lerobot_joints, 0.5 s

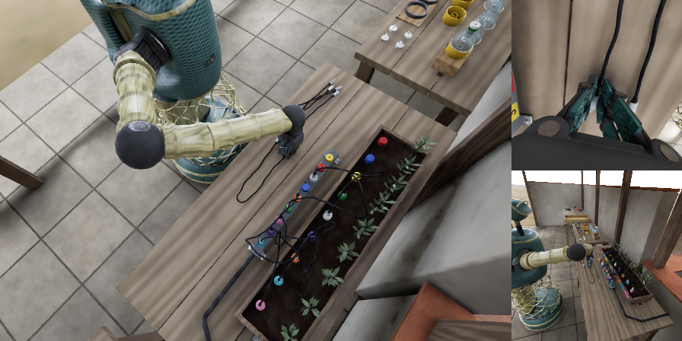R joints 119 35 52 115 105 63 167, 659 -107 18, 0 0 -100, -99 15 0, 11. Torso joints 511. Camera 931 -605 1100, -28 30 -91, 81 59 -5
{"j1.pos": 119.5, "j2.pos": 34.9, "j3.pos": 52.3, "j4.pos": 114.9, "j5.pos": 105.2, "j6.pos": 63.4, "j7.pos": 167.1, "grip.pos": 10, "t1.pos": 511.3}

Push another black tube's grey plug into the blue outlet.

{"j1.pos": 122.9, "j2.pos": 36.5, "j3.pos": 55.0, "j4.pos": 114.1, "j5.pos": 109.2, "j6.pos": 69.0, "j7.pos": 157.7, "grip.pos": 0, "t1.pos": 511.8}
